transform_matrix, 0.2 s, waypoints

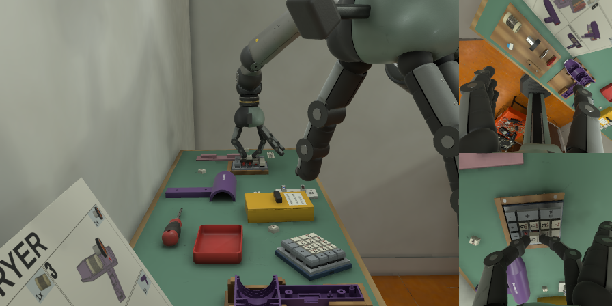R 24 -821 55, 1 0 -100, -79 61 0, 13, tips 0 -18 145, 23 100 132, 0 13 147, -23 95 135. L 607 66 303, 0 0 -100, 0 -100 0, 126, tips 0 76 145, 23 -74 147, 0 -74 147, -23 -74 147. Base. Camera 877 251 407, -57 -78 -25, -81 59 -2
right matrix: -0.612 -0.791 0.006 0.024 -0.791 0.612 0.004 -0.821 -0.007 -0.002 -1.000 0.055; gripper: 0.013; thumb: 0.000 -0.018 0.145; index: 0.023 0.100 0.132; middle: 0.000 0.013 0.147; ring: -0.023 0.095 0.135
left matrix: 1.000 0.000 -0.002 0.607 0.000 -1.000 0.002 0.066 -0.002 -0.002 -1.000 0.303; gripper: 0.126; thumb: 0.000 0.076 0.145; index: 0.023 -0.074 0.147; middle: 0.000 -0.074 0.147; ring: -0.023 -0.074 0.147
base: 0.000 0.000 0.000

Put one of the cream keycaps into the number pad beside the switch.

right matrix: -0.605 -0.796 0.010 0.023 -0.797 0.605 0.004 -0.820 -0.009 -0.006 -1.000 0.053; gripper: 0.016; thumb: 0.000 -0.019 0.145; middle: 0.000 0.015 0.147; ring: -0.023 0.096 0.135
left matrix: 1.000 0.000 -0.001 0.607 0.000 -1.000 0.001 0.066 -0.001 -0.001 -1.000 0.303
base: 0.000 0.000 -0.001
